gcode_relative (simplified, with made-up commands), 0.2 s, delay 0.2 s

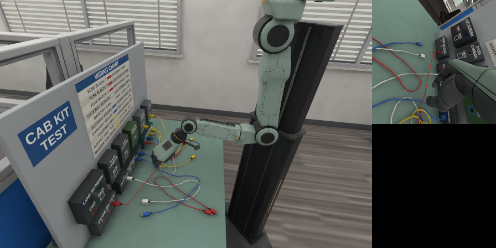R 414 -223 105, 1 -42 -91, 98 18 -8, 16, tips 19 31 149, 20 80 150, 8 52 90, -13 48 80. Base. Camera 738 468 816, -47 -70 -53, -84 54 4

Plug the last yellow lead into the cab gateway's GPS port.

G91 G1 X-32.1 Y-24.7 Z-0.7 A-0.7 B0.4 C-7.7 S15.3
